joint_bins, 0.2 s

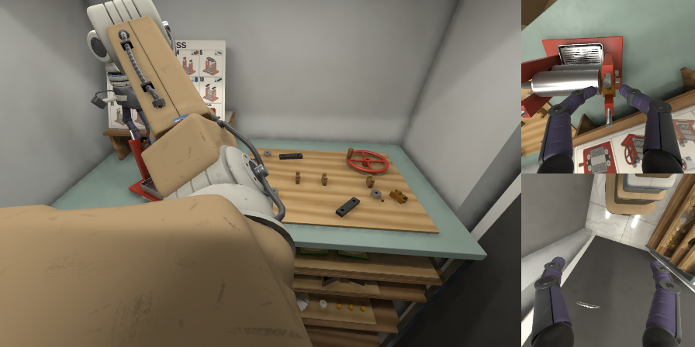R joints 161 17 -127 96 -77 61 64, 346 -216 298, 0 0 -100, 0 100 0, 126, tips 0 -74 146, 0 74 147. L joints 38 131 -118 46 -45 73 -13, -191 738 170, 1 -1 -100, -76 65 -1, 33, tips 0 25 146, 0 -25 146. Torso joints 395. Base. Head 80 36. Camera 44 88 479, 14 79 -59, 99 -17 0

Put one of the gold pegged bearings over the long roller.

128 128 128 128 128 128 128 255 128 128 128 128 128 128 121 128 126 122 131 140 129 75 128 128 128 128 129 129 128 128 128 128 128 128
